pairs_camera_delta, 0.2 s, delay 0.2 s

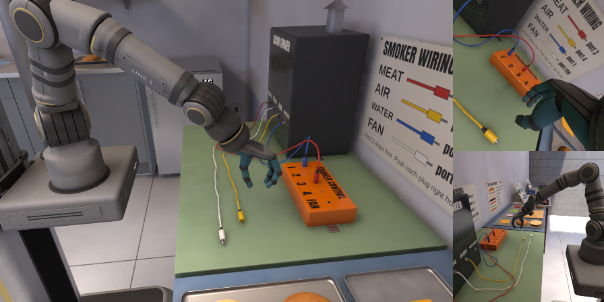R 70 67 641, 3 89 46, 99 -9 10, 26, tips 13 20 104, 20 59 105, 5 59 105. Base. Camera 456, -3 -89 -46

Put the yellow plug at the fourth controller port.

position x=-36 y=+35 z=+12 rotation rx=+0.1 ry=-0.5 rz=+0.3 grip=+1 thumb thumb_x=+0 thumb_y=+0 thumb_z=+0 index index_x=+0 index_y=+0 index_z=+0 middle middle_x=+0 middle_y=+0 middle_z=+0
